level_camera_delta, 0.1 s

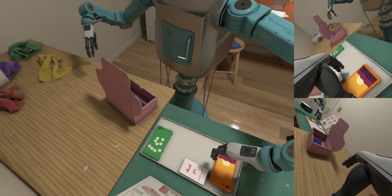R -327 512 815, 2 97 -26, 5 -26 -96, 96, tips 15 -12 123, 21 102 126, 4 106 125. L 246 590 216, -1 100 1, 86 2 -51, 82, tips 15 2 125, 21 -95 125, 4 -95 125. Base. Camera 664, -5 75 66, 100 6 0

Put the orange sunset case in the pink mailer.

Rt500501500i500504499m500500500 L491513506502498504499t500500500i500501500 B500500500
